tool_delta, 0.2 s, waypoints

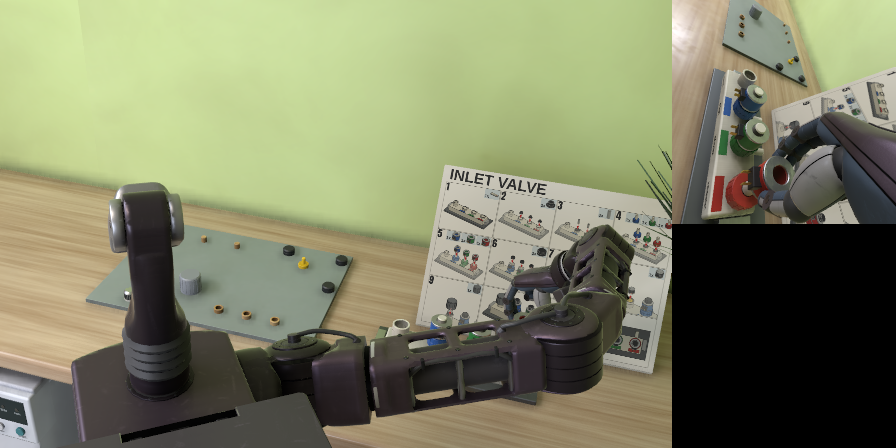R 343 750 987, 1 100 0, -65 1 76, 28, tips 14 18 104, 20 59 105, 6 59 106, -9 36 47, -18 35 43. Base. Camera 877, 2 51 86, 100 -5 0

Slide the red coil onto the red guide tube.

R499501502500501501485t501524493i499489497m499487496r500500500l500500500
